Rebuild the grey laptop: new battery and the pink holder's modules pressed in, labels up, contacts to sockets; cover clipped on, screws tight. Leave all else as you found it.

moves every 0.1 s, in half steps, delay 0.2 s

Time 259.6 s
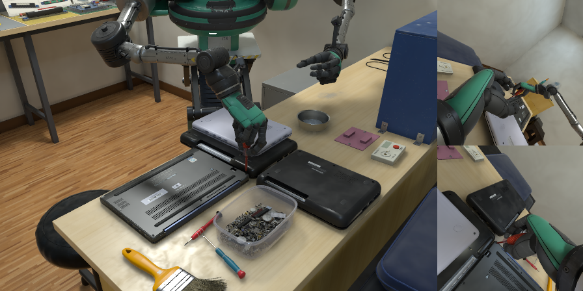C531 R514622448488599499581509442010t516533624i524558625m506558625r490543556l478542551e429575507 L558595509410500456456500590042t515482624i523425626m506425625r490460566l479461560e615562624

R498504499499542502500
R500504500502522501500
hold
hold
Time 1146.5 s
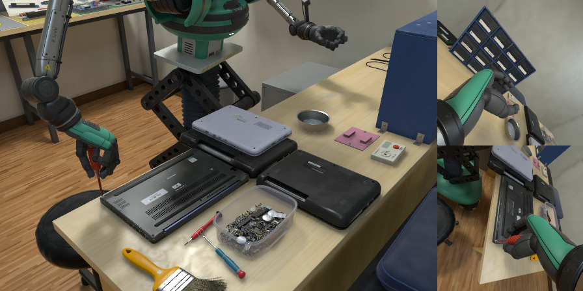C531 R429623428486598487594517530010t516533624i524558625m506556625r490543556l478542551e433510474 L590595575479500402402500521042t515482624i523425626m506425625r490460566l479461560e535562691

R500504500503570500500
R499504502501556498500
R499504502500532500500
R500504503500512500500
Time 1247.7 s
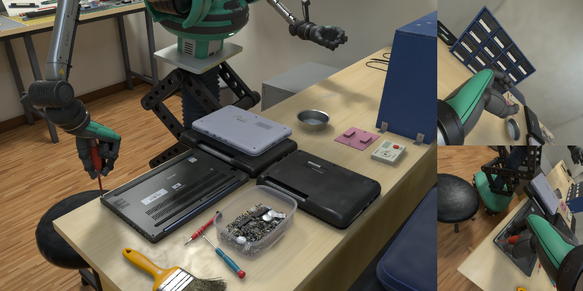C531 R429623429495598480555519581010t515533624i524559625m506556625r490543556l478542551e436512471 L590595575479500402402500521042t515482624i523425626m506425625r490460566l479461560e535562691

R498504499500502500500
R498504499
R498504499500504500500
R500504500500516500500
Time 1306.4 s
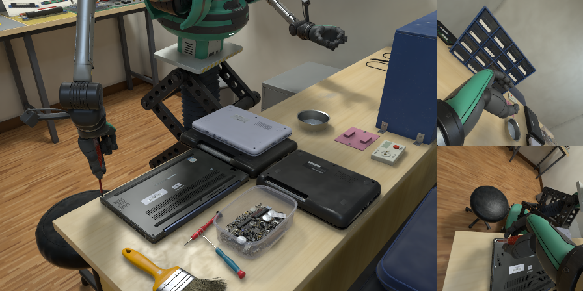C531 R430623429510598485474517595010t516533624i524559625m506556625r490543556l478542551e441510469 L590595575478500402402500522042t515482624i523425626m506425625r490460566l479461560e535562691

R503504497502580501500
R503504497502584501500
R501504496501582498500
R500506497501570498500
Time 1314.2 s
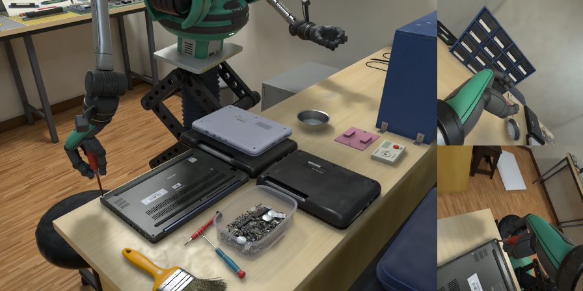C531 R428623429520598504404519520010t516533624i524559625m506556625r490543556l478542551e442503473 L590595575479500402402500521042t515482624i523425626m506425625r490460566l479461560e535562691

R502506504501584498500
R502506504501582498500
R503504503503570500500
R503504503503554500500
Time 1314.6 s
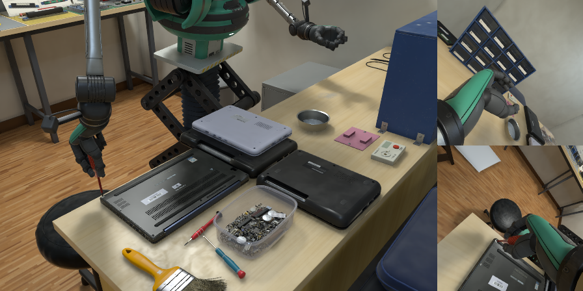C531 R428623430520598492429520567010t516533624i524558625m506556625r490543556l478542551e440507472 L590595575479500402402500521042t515482624i523425626m506425625r490460566l479461560e535562691

R502504501501532498500
hold
hold
R500504500500502500500
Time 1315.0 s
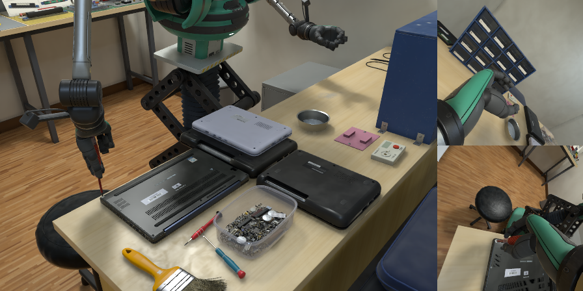C531 R429623430516598485460520589010t516533624i524558625m506556625r490543556l478542551e438510471 L590595575479500402402500521042t515482624i523425626m506425625r490460566l479461560e535562691

R500506500500514500500
R502506501503530500500
R502504501503546500500
R503504500500558500500
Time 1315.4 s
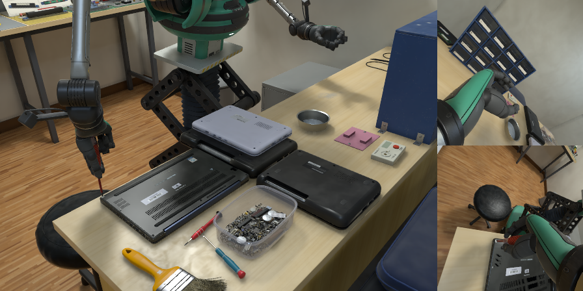C531 R429623430515598484465520591010t516533624i524558625m506556625r490543556l478542551e438510471 L590595575478500402402500522042t515482624i523425626m506425625r490460566l479461560e535562691

R503506500500570500500
R504504498503580500500
R504504498503584500500
R504506498501580498500
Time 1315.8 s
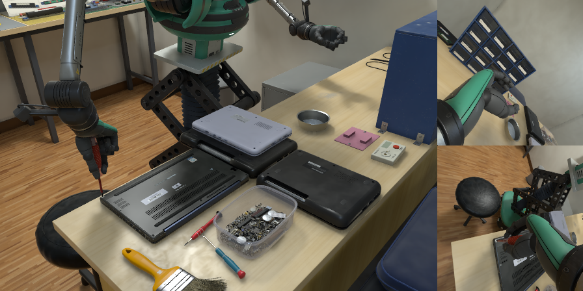C531 R429623430508598480503520598010t516533624i524558625m506556625r490543556l478542551e436511471 L590595575479500402402500521042t515482624i523425626m506425625r490460566l479461560e535562691

R503504500500570500500
R501504498500556500500
R501504498500532500500
hold
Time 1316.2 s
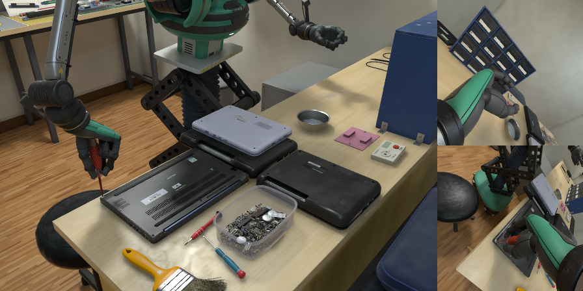C531 R430623429496598479555520581010t516533624i524558625m506556625r490543556l478542551e434511472 L590595575479500402402500521042t515482624i523425626m506425625r490460566l479461560e535562691

hold
hold
hold
hold
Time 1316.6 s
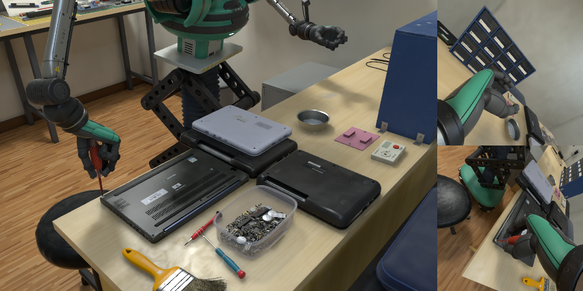C531 R430623429493598479566520573010t516533624i524558625m506556625r490543556l478542551e434511472 L590595575479500402402500521042t515482624i523425626m506425625r490460566l479461560e535562691

R498504499501508498500
R498504499501522498500
R500504497502538501500
R500504497502552501500
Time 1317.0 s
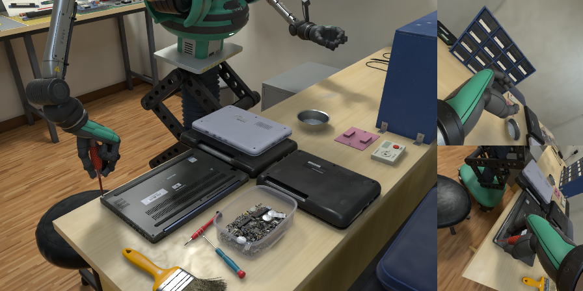C531 R430623429493598480567520571010t516533624i524558625m506556625r490543556l478542551e434511472 L590595575479500402402500521042t515482624i523425626m506425625r490460566l479461560e535562691

R500504497500564500500
R498504496500576500500
R498504496502584501500
R499504494502584501500
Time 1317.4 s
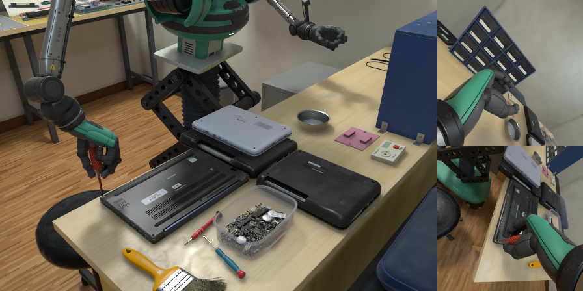C531 R430623429486598484588520544010t515533624i524558625m506557625r490543556l478542551e433509474 L590595575479500402402500521042t515482624i523425626m506425625r490460566l479461560e535562691

R500504497500576500500
R498504499500564500500
R498504499500544500500t506517494m499495498
R498504499500522500500
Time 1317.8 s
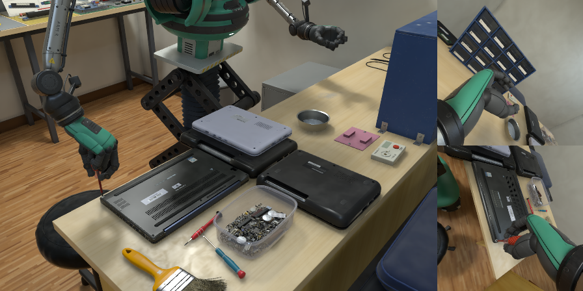C531 R429623428479598494597520489010t514533624i524558625m506557625r490543556l478542551e433506477 L590595575479500402402500521042t515482624i523425626m506425625r490460566l479461560e535562691

hold
hold
R499508502502506501500t506519494i498490496
R499510502502514501500t506520493i497489496m500495498
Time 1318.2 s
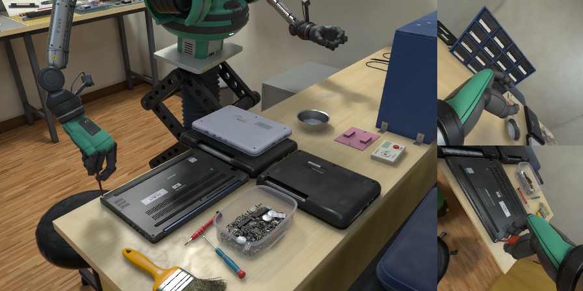C531 R429623428479598498593520469009t514533624i524558625m505557625r490543556l478542551e433504478 L590595575479500402402500521042t515482624i523425626m506425625r490460566l479461560e535562691

R499512502500518500500m500494498
R499512502500516500500t507521493
R499514502
hold
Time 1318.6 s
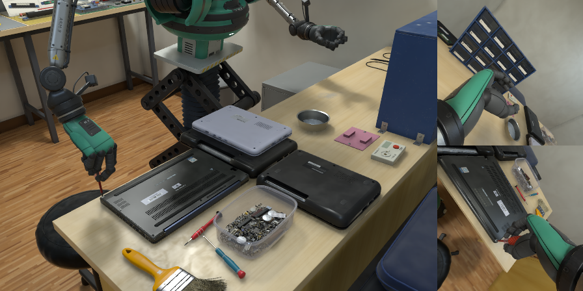C531 R429624428478598500590520462009t514533624i524558625m505556625r490543556l478542551e433504479 L590595575479500402402500521042t515482624i523425626m506425625r490460566l479461560e535562691

hold
R499512502501512498500
R499510502501522498500
R500510500502528501500
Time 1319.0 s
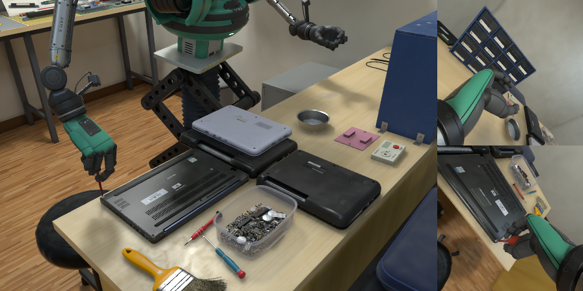C531 R429624428478598500589520459009t514533624i524558625m505556625r490543556l478542551e433504479 L590595575479500402402500521042t515482624i523425626m506425625r490460566l479461560e535562691

R500510500502526501500
R499510502500516500500
R499510502501506498500
hold
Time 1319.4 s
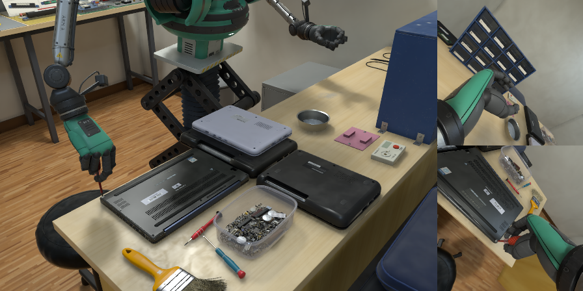C531 R429624428478598504581520444009t514533624i523558625m505556625r490543556l478542551e433502480 L590595575479500402402500521042t515482624i523425626m506425625r490460566l479461560e535562691

Rt509521492
hold
R500508503500488500500
R500508503500476500500
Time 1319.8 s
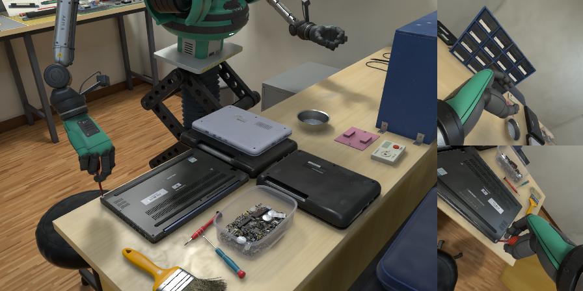C531 R429624428479598505579520442009t513533624i523557625m505556625r490543556l478542551e433502480 L590595575479500402402500521042t515482624i523425626m506425625r490460566l479461560e535562691

R500506503500470500500
R499506502501468498500
R499506502501468498500
R499504502500470500500
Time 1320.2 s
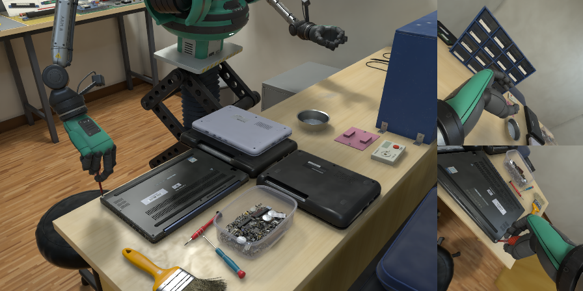C531 R429624428478598501587520454009t514533624i523558625m505556625r490543556l478542551e433503479 L590595575479500402402500521042t515482624i523425626m506425625r490460566l479461560e535562691

R500504503500470500500
R499504502500470500500
R499504502502480501500
hold
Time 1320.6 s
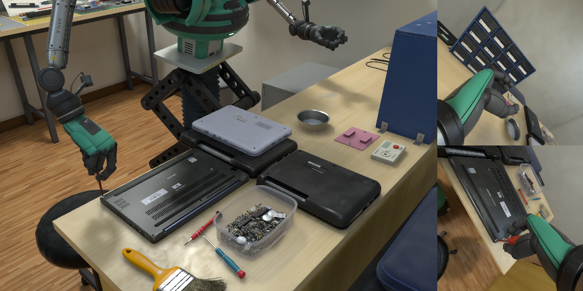C531 R429624428479598497595520474009t516533624i524558625m505556625r490543556l478542551e432504478 L590595575479500402402500521042t515482624i523425626m506425625r490460566l479461560e535562691

hold
R499498502t506520493
R499492502t506519494m500496498
R499488502t504515495i498490496m501498499
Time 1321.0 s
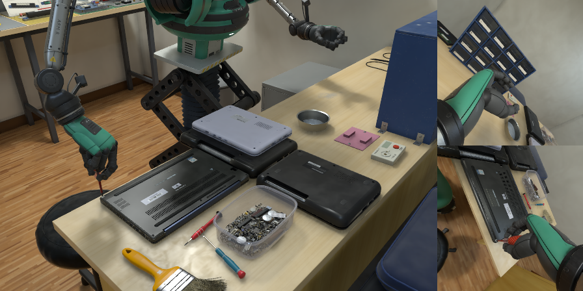C531 R429623428479598495596520483009t516533624i523559626m505556625r490543556l478542551e433505477 L590595575479500402402500521042t515482624i523425626m506425625r490460566l479461560e535562691

R500484500t502512497i499491497m501500500
Rt501512496i499490496
Rm500499499
Rt500512496
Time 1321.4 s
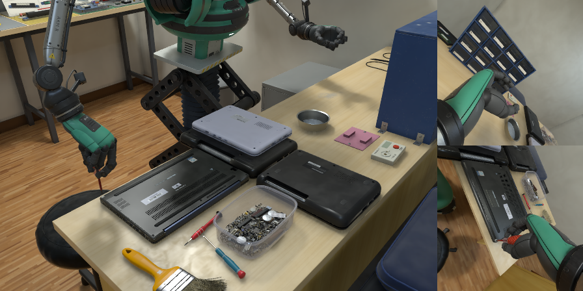C531 R429621428479598496596520483010t519533624i524560626m506556625r490543556l478542551e433504478 L590594575479500402402500521042t515482624i523425626m506425625r490460566l479461560e535562691

hold
R500498500
R500490500
R501484498498504499500
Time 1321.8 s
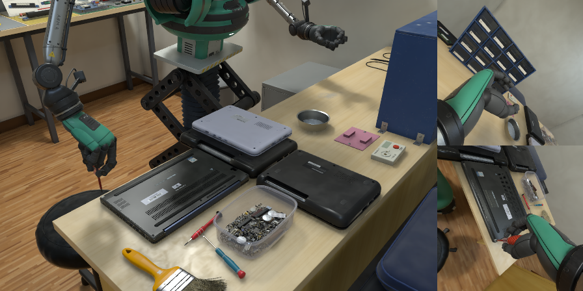C531 R429621428479598496596520483010t518533624i525559625m506556625r490543556l478542551e434503478 L590594575479500402402500521042t515482624i523425626m506425625r490460566l479461560e535562691

R512488489498526499500
R526496474497552500500
R541500456496564502500
R551502446496566502500t500512496
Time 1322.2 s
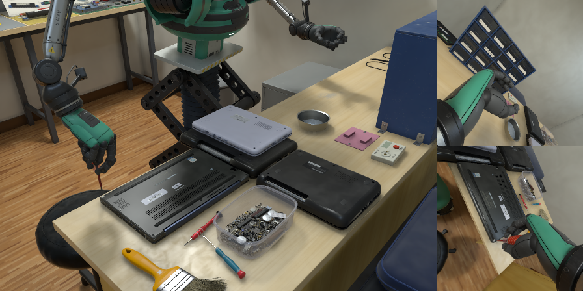C531 R430619427479598496595520476010t518533624i525559625m506556625r490543556l478542551e434502479 L590594575479500402402500521042t515482624i523425626m506425625r490460566l479461560e535562691

R548504454496568502500t500514496m500498499
R536504465496562502500t500515495i497489496m500497498
R521502481496540502500
Rt501513496i498490497m500498499
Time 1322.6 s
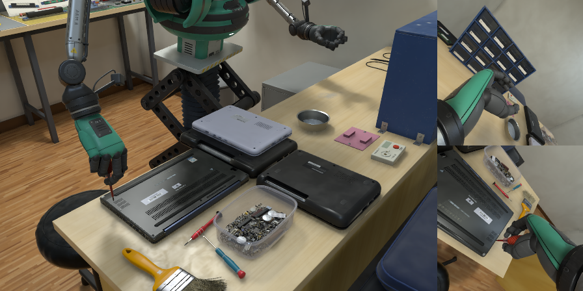C531 R439620418478597505573520434010t517533624i525559625m506556625r490543556l478542551e439500478 L590595575479500402402500521042t515482624i523425626m506425625r490460566l479461560e535562691

Rt501514495
Rm500497499
R500500500500492500500
R500500500498454499500
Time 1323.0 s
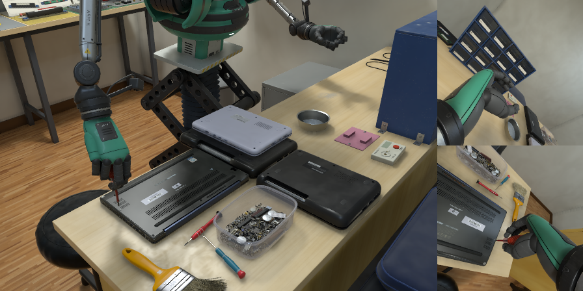C531 R442620415478597507560519422010t517533624i525559626m506556625r490543556l478542551e441500477 L590594575479500402402500521042t515482624i523425626m506425625r490460566l479461560e535562691

R502498501498414499500
R500498503500394497500t500515495
R499500502501388498500t500516495i497489496
R499502502501388498500
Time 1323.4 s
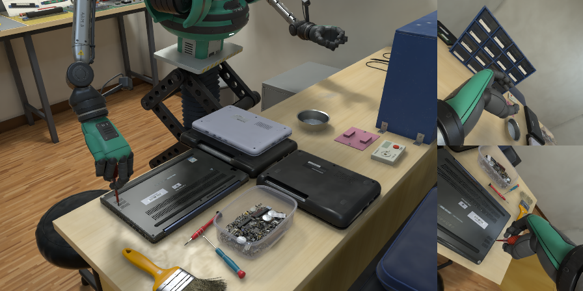C531 R442620415477597499581518444010t517533624i525559626m506556625r490543556l478542551e439502476 L590595575478500402402500522042t515482624i523425626m506425625r490460566l479461560e535562691

R500502503503396500500
R500500500503434500500
hold
R500498500500496500500
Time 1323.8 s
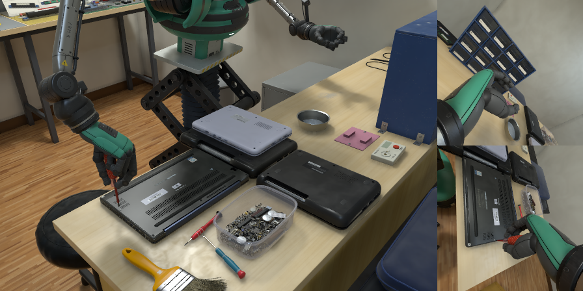C531 R442620415485598485597518519010t516533624i524559626m506556625r490543556l478542551e436510472 L590594575478500402402500522042t515482624i523425626m506425625r490460566l479461560e535562691

hold
hold
R500500503500456500500
R499498504497410500500
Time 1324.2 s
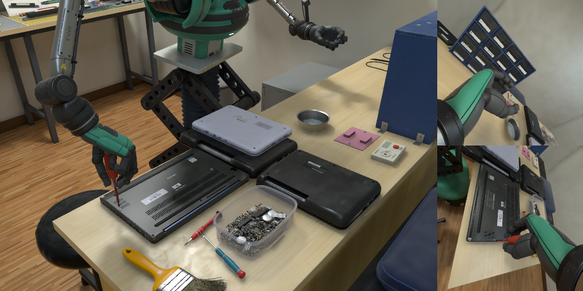C531 R442620415487598484594518530010t516533624i524559626m506556625r490543556l478542551e436511471 L590594575478500402402500522042t515482624i523425626m506425625r490460566l479461560e535562691

R498500506497390500500e509526479
R496500505497388500500
R496500505498388499500
R497500503498396499500
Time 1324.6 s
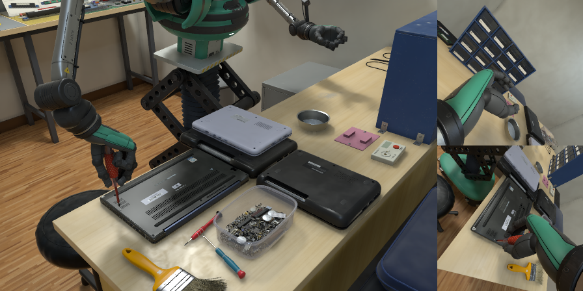C531 R442620415497597478567518572010t516533624i524559626m506556625r490543556l478542551e437515468 L590594575479500402402500521042t515482624i523425626m506425625r490460566l479461560e535562691

R497500500500434500500
hold
hold
R500498500500500500500
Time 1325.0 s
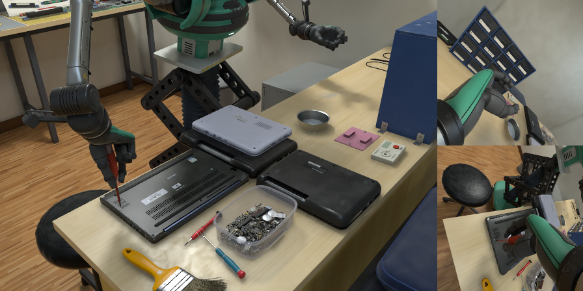C531 R442620416513597481506519598010t516533624i524559626m506556625r490543556l478542551e439518466 L590595575479500402402500521042t515482624i523425626m506425625r490460566l479461560e535562691

hold
hold
R500500500499456502500
R498500499499410502500e519494495
R497498497499390502500
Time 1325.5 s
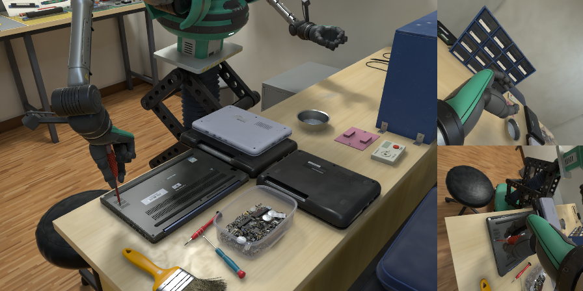C531 R442620416513597481504518598010t516533624i524559626m506556625r490543556l478542551e439518466 L590595575479500402402500521042t515482624i523425626m506425625r490460566l479461560e535562691

R497498497496388502500
R497498497496388502500
R497500500496396502500
R500500500499434502500
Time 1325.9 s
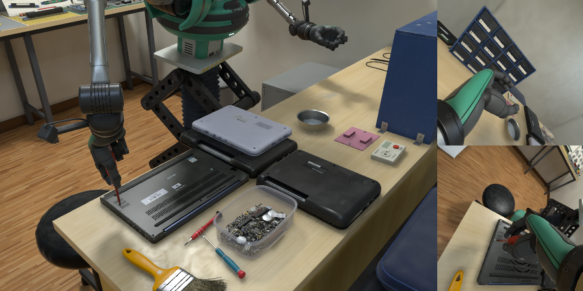C531 R442620416522597493438519576010t516533624i524559626m506556625r490543556l478542551e442515466 L590595574479500402402500521042t515482624i523425626m506425625r490460566l479461560e535562691

hold
hold
Rt499515495
R500498500500494500500
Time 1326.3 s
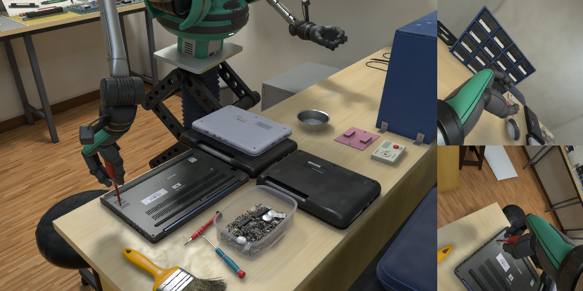C531 R442620416522598503409519537010t516533624i524559626m506556625r490543556l478542551e443511467 L590595575479500402402500521042t515482624i523425626m506425625r490460566l479461560e535562691

R498498499500456500500
R498498499497414500500
R501498498496392502500e510460523
R504498498496388502500
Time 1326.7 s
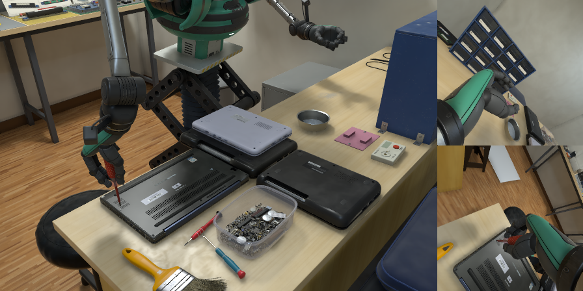C531 R442620416521598506405519525010t515533624i524559625m506556625r490543556l478542551e443510468 L590594575479500402402500521042t515482624i523425626m506425625r490460566l479461560e535562691

R501498498497390500500
R501500498497398500500
R502500501497434500500
hold
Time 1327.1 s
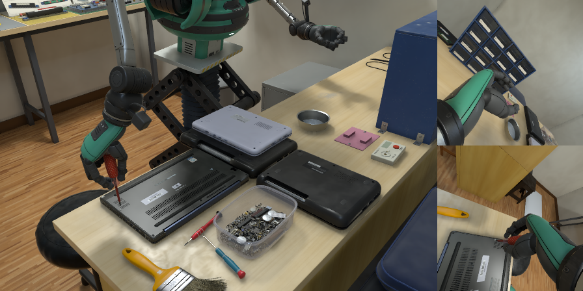C531 R441620416510598518416518450010t515533624i524559625m506556625r490543556l478542551e444503473 L590595575479500402402500521042t515482624i523425626m506425625r490460566l479461560e535562691

R500498500
R500498500500500500500t502515495m500496498
hold
hold
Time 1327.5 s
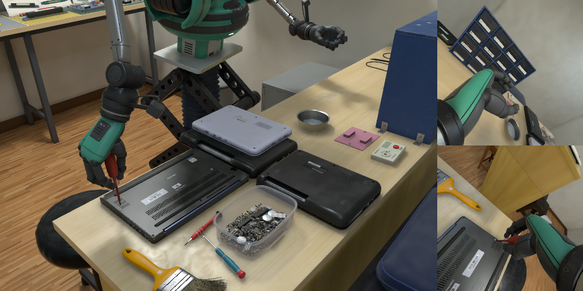C531 R441620416504598520434517427010t515533624i524559625m506556625r490543556l478542551e444500475 L590595575479500402402500521042t515482624i523425626m506425625r490460566l479461560e535562691

R498508496
R498516493
R499512494
R500504497
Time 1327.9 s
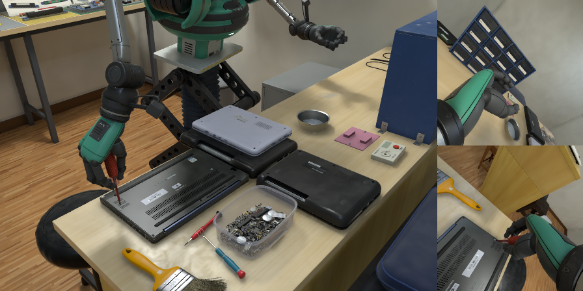C531 R441620416504598520434518427010t516533624i524559625m506556625r490543556l478542551e444501475 L590594575479500402402500521042t515482624i523425626m506425625r490460566l479461560e535562691

R500502500
R500504500
hold
hold
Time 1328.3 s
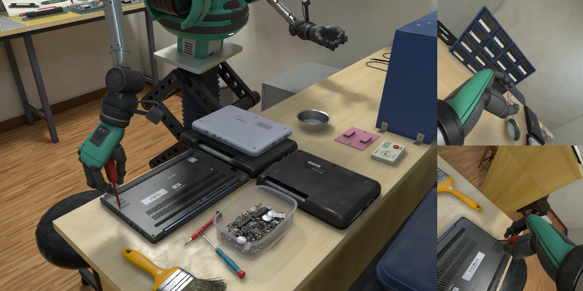C531 R441622415504598520434518427010t516533624i524559625m506556625r490543556l478542551e444502473 L590595575479500402402500521042t515482624i523425626m506425625r490460566l479461560e535562691

hold
R499502502500508500500
R499502502500524500500
R499504502500540500500
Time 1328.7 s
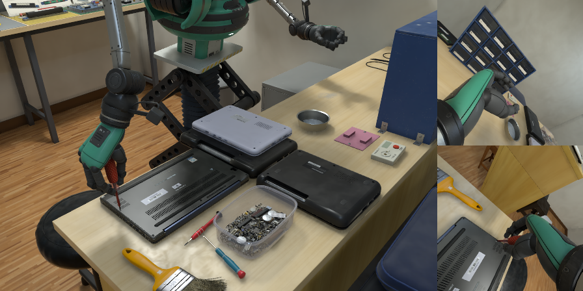C531 R441623415505598520433518428010t515533624i524559625m506556625r490543556l478542551e444502473 L590595575479500402402500521042t515482624i523425626m506425625r490460566l479461560e535562691

R499504502500554500500
R499504502503568500500
R499504502503582500500
R500504503503588500500
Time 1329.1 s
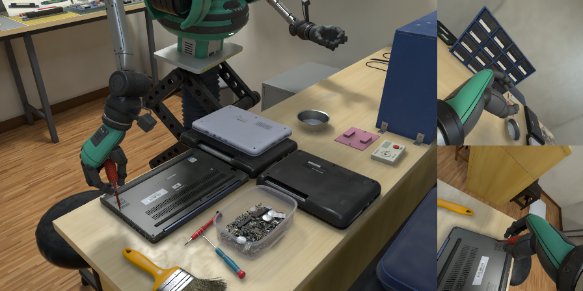C531 R441623415511598516414517452010t515533624i524559625m506556625r490543556l478542551e444504472 L590595575479500402402500521042t515482624i523425626m506425625r490460566l479461560e535562691

R500504503501588498500
R500504503501580498500
R500504503503566500500
R502504501502546501500
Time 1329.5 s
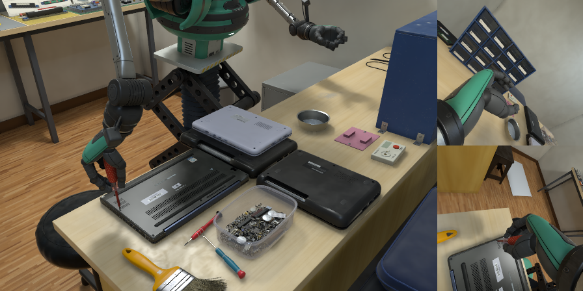C531 R441623416519598507402518511010t515533624i524558625m506556625r490543556l478542551e443510468 L590595575479500402402500521042t515482624i523425626m506425625r490460566l479461560e535562691

R500504500500522500500
hold
hold
hold
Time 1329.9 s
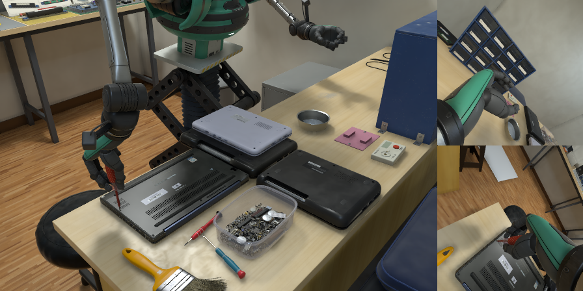C531 R441623416520598502409518537010t515533624i524558625m506556625r490543556l478542551e443513466 L590595575479500402402500521042t515482624i523425626m506425625r490460566l479461560e535562691

R501504498500508500500
R502504501500524500500
R502504501500540500500
R502504501503554500500
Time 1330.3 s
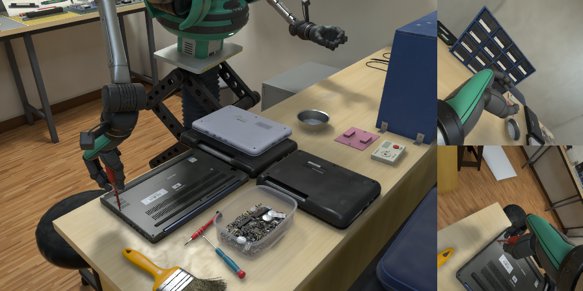C531 R441623416520598501411518541010t515533624i524558625m506556625r490543556l478542551e443513466 L590595575479500402402500521042t515482624i523425626m506425625r490460566l479461560e535562691

R502504501503568500500
R502504501500582500500
R502504501500588500500
R502504501501588498500
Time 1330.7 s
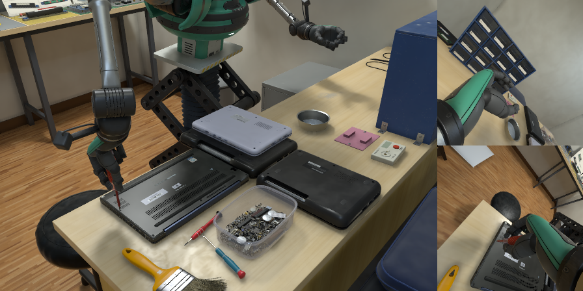C531 R442623416519598493436518575010t515533624i524558625m506556625r490543556l478542551e442517465 L590595575479500402402500521042t515482624i523425626m506425625r490460566l479461560e535562691

R502504501501580498500
R503506500502568501500
R501506498502546501500
R498504499500522500500
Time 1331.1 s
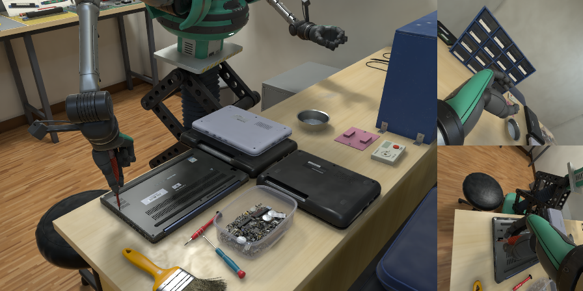C531 R442623416512598483489518598010t515533624i524558625m506556625r490543556l478542551e439520464 L590595575479500402402500521042t515482624i523425626m506425625r490460566l479461560e535562691

hold
hold
R499506502500502500500
R500504500500516500500
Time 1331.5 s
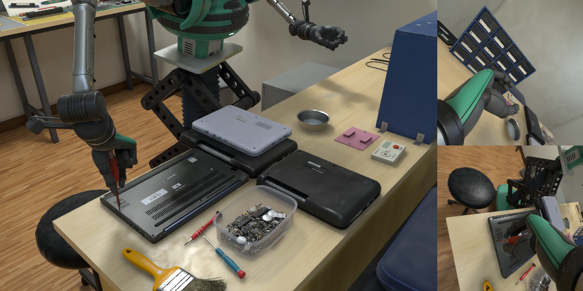C531 R442623416509598482504518598010t515533624i524558625m506556625r490543556l478542551e438521465 L590595575479500402402500521042t515482624i523425626m506425625r490460566l479461560e535562691

R500504500500532500500
R500506500500548500500
R500504500502562501500
R500504500503576500500
